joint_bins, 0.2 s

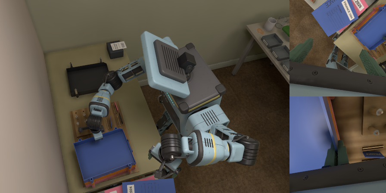R joints 77 11 -68 74 60 -97 58, 521 -53 121, -1 0 -100, -4 -100 0, 4. L joints 9 136 28 95 139 -100 50, 358 371 568, 1 -1 -100, 45 -89 1, 110. Torso joints 490. Base. Camera 649 627 1611, -29 -47 -83, -91 42 8

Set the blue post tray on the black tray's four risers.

134 130 126 134 135 124 132 0 129 128 128 128 128 127 128 255 127 128 128 128
